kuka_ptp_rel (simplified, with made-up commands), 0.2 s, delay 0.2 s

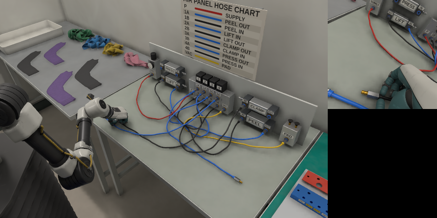R joints -4 19 106 -8 -72 66, 428 -390 -4, 17 12 -98, 58 -82 0, 3, tips 18 31 106, 19 52 108, 6 44 75, -10 40 66, -22 39 59. Torso joints 359. Base. Camera -560 -628 854, 78 0 -63, -6 -100 -7

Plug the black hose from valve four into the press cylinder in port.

PTP_REL {A1 0.08, A2 0.11, A3 0.04, A4 0.15, A5 -0.14, A6 -0.02}
GRIP(0.2)
SET_thumb({thumb_x 2.6, thumb_y 11.9, thumb_z -8.4})
SET_index({index_x 2.8, index_y -10.1, index_z -8.9})
SET_middle({middle_x 0.0, middle_y 0.0, middle_z -1.5})
SET_ring({ring_x 0.0, ring_y -0.5, ring_z -1.0})
SET_little({little_x 0.0, little_y 0.0, little_z -1.0})
